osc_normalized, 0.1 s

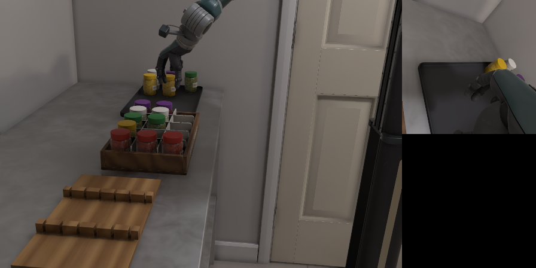R 501 -276 118, 1 0 -100, 70 -71 0, 55, tips 15 12 124, 23 82 125, 7 81 125, -10 40 66, -21 39 60. Base. Camera 316 1021 446, 6 -93 -36, -100 -8 3

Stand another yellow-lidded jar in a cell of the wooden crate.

[0.025, -0.138, -0.005, 0.000, 0.000, 0.000, -0.14, 0.000, 0.000, 0.000, 0.000, 0.000, 0.000, 0.000, 0.000, 0.000, 0.000, 0.000, 0.000, 0.000, 0.000, 0.000, 0.000, 0.000, 0.000]
